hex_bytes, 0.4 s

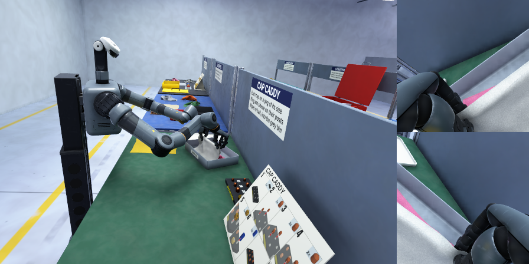R 164 557 1341, -1 100 0, 87 1 49, 0, tips 16 35 122, 24 48 124, 6 54 121, -14 43 57. L 70 571 1503, -1 100 0, -87 -1 -49, 0, tips 17 -36 124, 24 -50 125, 6 -48 125, -14 -42 56. Base. Camera 665, 2 33 94, 100 -6 0

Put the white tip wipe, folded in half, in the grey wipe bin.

7FE827821800800800FF98008008008008008008008008008008008008047D182B800800800FFF800800800800800800800800800800800800800800800
